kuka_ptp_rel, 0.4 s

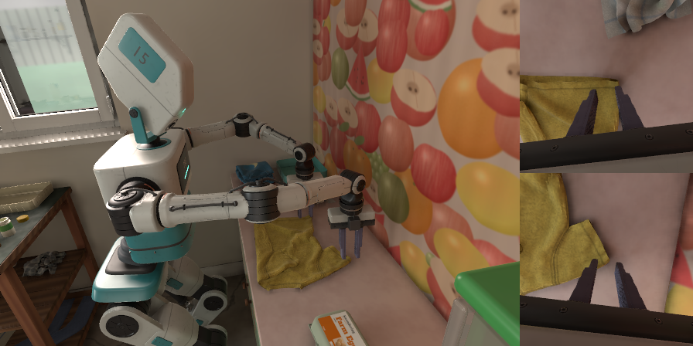R joints 93 10 -108 41 -76 79 -55, 636 -148 37, 4 0 -100, 99 -10 4, 33. L joints 96 19 -108 71 101 -77 -40, 551 109 36, 0 0 -100, 100 0 0, 33. Torso joints 228. Base. Camera 324 -884 701, 6 90 -43, 99 -10 -8

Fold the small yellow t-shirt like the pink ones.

R: PTP_REL {A1 -2.49, A2 -3.91, A3 0.09, A4 -7.48, A5 0.95, A6 1.34, A7 2.35}
L: PTP_REL {A1 -2.56, A2 -1.87, A3 0.43, A4 -5.58, A5 -0.59, A6 0.23, A7 -9.80}
